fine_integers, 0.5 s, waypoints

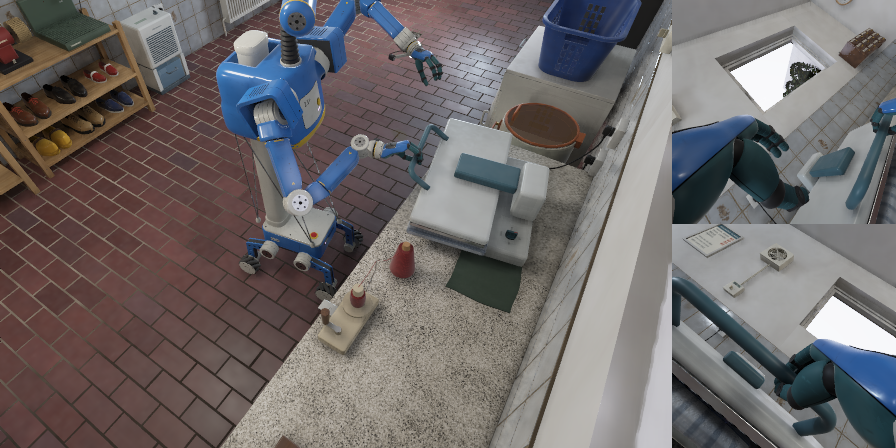R 594 -71 187, 82 6 -57, 57 4 82, 0, tips 16 50 121, 21 60 124, 4 53 123. L 538 233 338, 56 -44 -70, -56 43 -71, 58, tips 15 -10 124, 21 -83 125, 4 -83 125. Base. Camera 782 -1269 1256, -26 58 -77, 92 39 -1
59376,-7087,18669,15954,17116,8959,0,1605,5015,12068,2132,5956,12353,420,5348,12293,53840,23335,33849,-11548,23594,-9873,5782,1523,-1021,12432,2108,-8278,12542,372,-8329,12528,0,0,0

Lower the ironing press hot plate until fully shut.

59184,-6988,16925,15907,17119,8959,0,1805,6415,11368,2019,4863,12037,496,5098,12203,53798,23385,33868,-11545,23589,-9877,5798,1505,-1002,12434,2159,-8261,12501,375,-8334,12523,8,-4,2
